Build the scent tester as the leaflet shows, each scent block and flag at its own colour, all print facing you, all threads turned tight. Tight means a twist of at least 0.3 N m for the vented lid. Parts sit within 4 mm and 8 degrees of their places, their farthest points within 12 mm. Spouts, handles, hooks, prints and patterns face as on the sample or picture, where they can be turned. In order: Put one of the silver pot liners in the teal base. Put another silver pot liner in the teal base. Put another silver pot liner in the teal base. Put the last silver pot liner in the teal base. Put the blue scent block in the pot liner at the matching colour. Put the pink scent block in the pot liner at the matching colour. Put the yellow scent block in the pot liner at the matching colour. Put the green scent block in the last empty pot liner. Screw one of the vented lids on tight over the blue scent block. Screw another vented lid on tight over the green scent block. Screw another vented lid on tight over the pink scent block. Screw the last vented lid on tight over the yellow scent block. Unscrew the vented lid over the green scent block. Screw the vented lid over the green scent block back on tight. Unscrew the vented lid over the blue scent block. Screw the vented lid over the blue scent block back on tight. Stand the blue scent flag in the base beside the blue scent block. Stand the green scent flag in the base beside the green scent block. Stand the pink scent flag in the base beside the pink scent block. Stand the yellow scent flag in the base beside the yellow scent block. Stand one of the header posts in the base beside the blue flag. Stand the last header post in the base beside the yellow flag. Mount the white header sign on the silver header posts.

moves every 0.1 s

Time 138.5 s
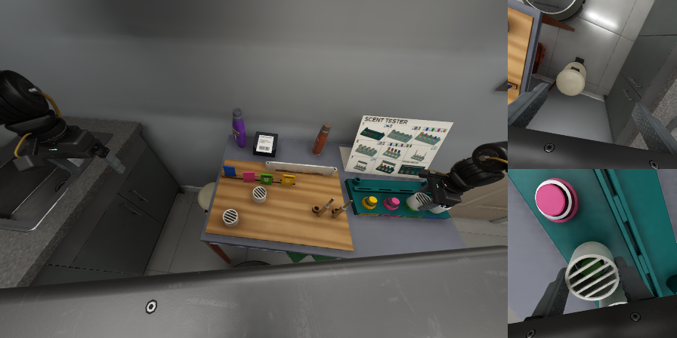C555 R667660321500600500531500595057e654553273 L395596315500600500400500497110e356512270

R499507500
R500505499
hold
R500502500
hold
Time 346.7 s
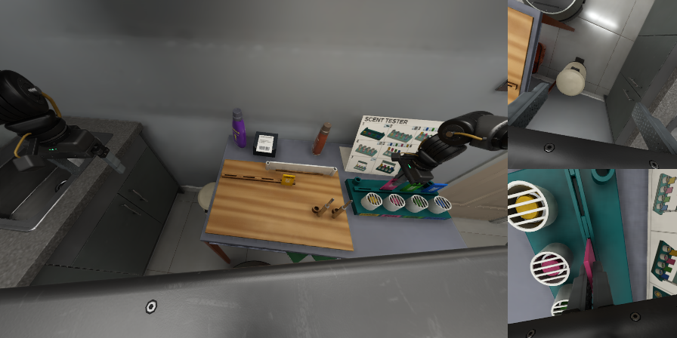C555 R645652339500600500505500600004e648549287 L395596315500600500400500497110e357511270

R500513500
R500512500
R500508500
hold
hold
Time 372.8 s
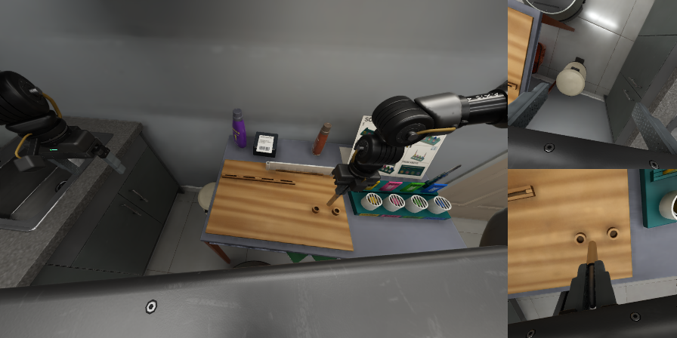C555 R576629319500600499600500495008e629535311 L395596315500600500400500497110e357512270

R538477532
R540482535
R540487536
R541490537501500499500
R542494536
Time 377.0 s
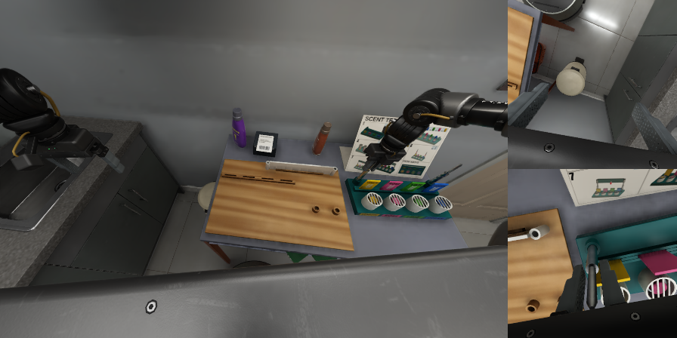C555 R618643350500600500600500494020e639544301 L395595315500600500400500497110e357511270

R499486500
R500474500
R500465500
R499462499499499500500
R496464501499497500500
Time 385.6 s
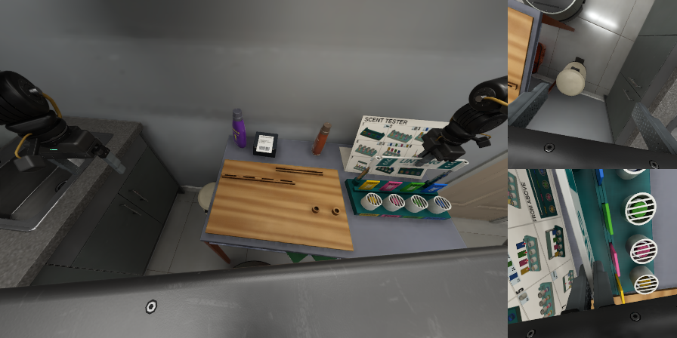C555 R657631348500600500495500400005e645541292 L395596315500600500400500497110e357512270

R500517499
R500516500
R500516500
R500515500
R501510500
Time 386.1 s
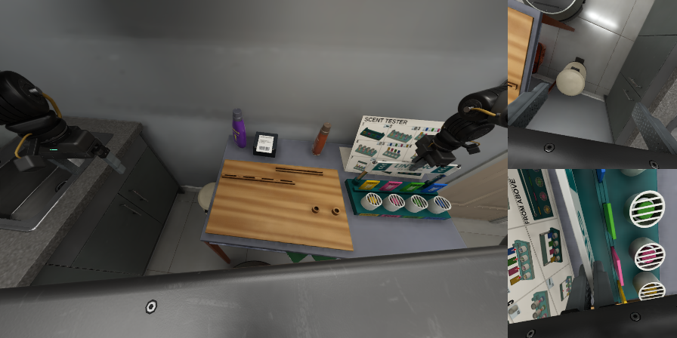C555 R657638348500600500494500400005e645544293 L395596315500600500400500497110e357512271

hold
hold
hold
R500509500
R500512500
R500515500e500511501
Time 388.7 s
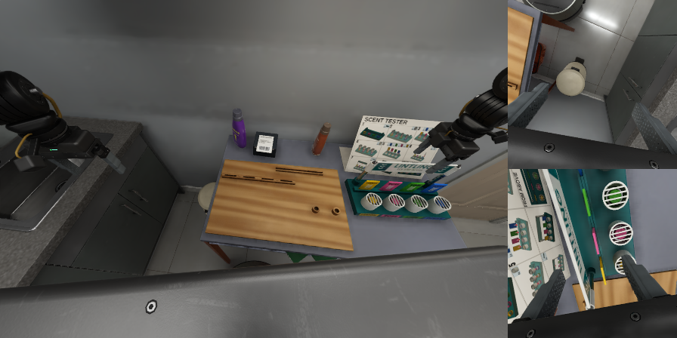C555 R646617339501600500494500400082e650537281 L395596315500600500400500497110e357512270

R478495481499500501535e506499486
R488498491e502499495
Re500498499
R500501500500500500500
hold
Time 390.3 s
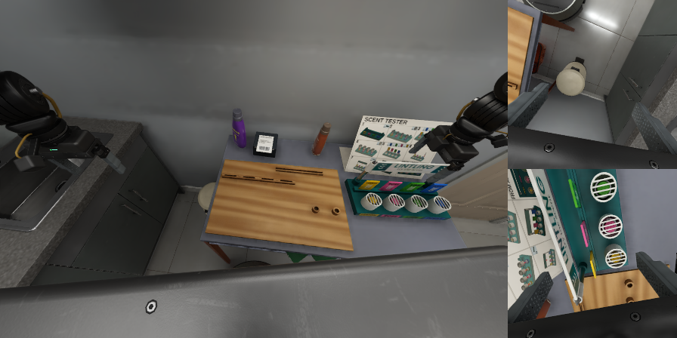C555 R642616335500600500494500400110e652537277 L395596315500600500400500497110e357512270

hold
hold
hold
hold
hold
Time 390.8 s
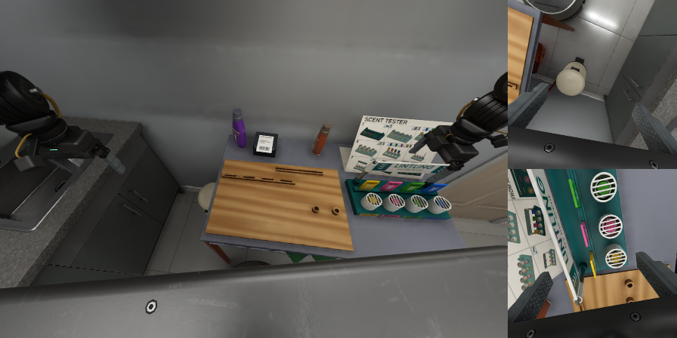C555 R642616335500600500494500400110e652537277 L395596315500600500400500497110e357512270

done
